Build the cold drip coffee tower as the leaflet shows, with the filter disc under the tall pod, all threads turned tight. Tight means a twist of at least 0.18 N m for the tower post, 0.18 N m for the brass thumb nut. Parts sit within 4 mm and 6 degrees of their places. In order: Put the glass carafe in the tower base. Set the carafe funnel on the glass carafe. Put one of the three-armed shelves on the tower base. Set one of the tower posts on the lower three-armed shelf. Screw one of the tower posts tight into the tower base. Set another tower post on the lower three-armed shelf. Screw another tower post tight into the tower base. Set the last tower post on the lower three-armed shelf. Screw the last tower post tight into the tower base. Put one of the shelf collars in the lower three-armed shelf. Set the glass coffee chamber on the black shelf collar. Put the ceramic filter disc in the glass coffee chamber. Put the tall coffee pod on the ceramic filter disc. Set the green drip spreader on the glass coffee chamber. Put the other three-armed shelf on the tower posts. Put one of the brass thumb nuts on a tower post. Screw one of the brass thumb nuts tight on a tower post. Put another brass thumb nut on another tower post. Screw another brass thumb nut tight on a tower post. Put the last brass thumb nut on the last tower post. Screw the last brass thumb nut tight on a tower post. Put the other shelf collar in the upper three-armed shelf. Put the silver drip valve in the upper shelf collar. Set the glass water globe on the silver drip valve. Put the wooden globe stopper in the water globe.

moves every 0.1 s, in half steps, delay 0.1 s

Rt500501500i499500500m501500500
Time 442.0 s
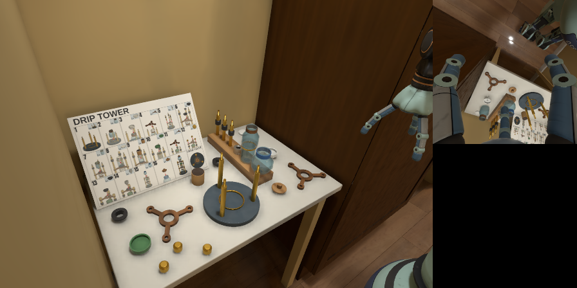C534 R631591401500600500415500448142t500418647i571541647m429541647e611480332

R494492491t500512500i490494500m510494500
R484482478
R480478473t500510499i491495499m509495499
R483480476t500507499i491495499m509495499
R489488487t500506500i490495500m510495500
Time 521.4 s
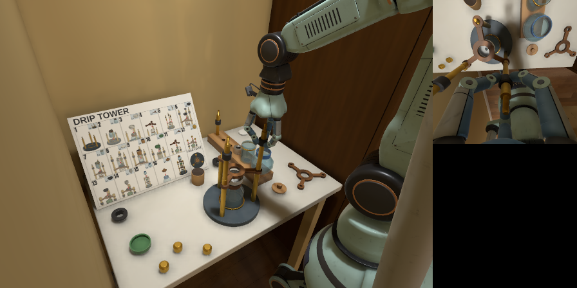C534 R538599403499600500599501489020t500484646i517509646m484510646e593495348

R500500500500562500500
R501498498500524500500
hold
hold
R501500498500494500500t500510496i488495494m510492494
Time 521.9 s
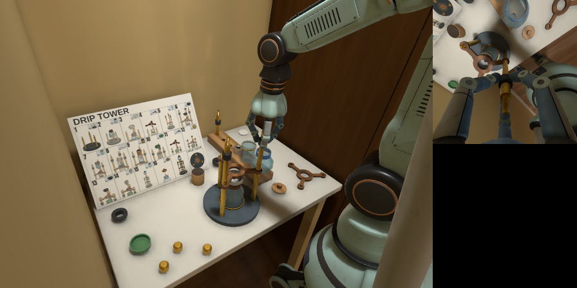C534 R538599403499600500582501442020t500484646i516509646m484509646e592495348

R501500498500488500500t500503498i496498498m504497498
R501498498500476500500t500499500i501500500m499501500
R502498497500460500500t500497500i503501500m498502500
R502498497500430500500t500496500i504502500m497503500
R501498498500400500500
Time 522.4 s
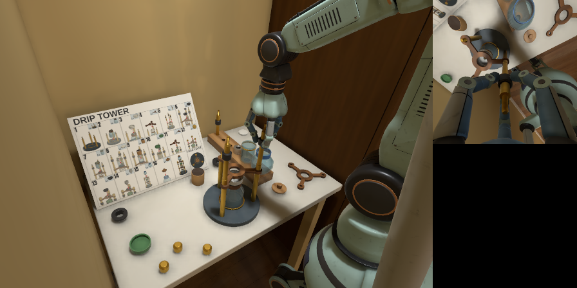C534 R539598403499600500591501458024t500481647i518510646m482510646e593495348

R500500500500386500500i501501500m499500500
R499500502502384501500t500498500
R499500502500386503500m500500501
R500500500499384502500i500501500
R500500500500384500500m499501500
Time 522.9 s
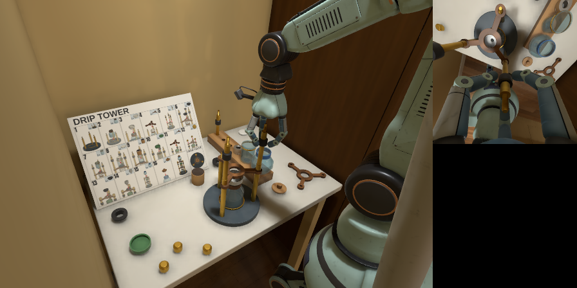C534 R539598403499600500583501556030t500477647i520511646m480511646e593495348

R500500500502386501500
R500500500502384501500
R500500500500386500500
R500500500500386500500
R500500500500384500500
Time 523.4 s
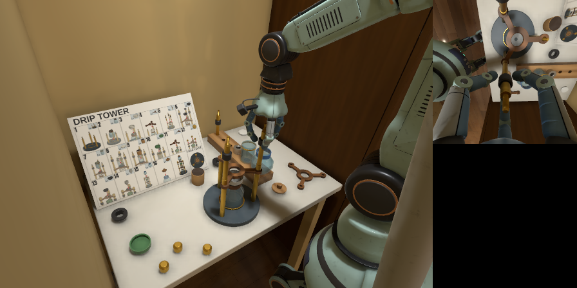C534 R539598403499600500488500599031t500477647i520512646m479512646e593495348

R500500500500384500500
R500500500502384501500
R500500500502384501500
R500500500500386500500
R500500500500384500500
